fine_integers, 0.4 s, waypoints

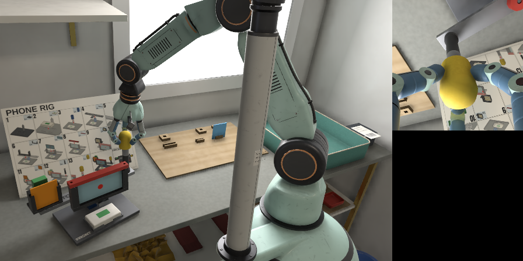R 421 312 223, 16 6 -98, 69 71 16, 33, tips 0 -25 146, 21 13 146, -21 12 146. Base. Camera -469 579 772, 75 -45 -48, -47 -88 8
42094,31169,22323,11340,27856,1797,3331,0,-2498,14596,2119,1252,14584,-2107,1226,14573,0,0,0

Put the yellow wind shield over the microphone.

42093,31173,21611,11326,27855,1797,1839,0,-1072,14041,313,145,13721,-327,220,13705,1,0,0
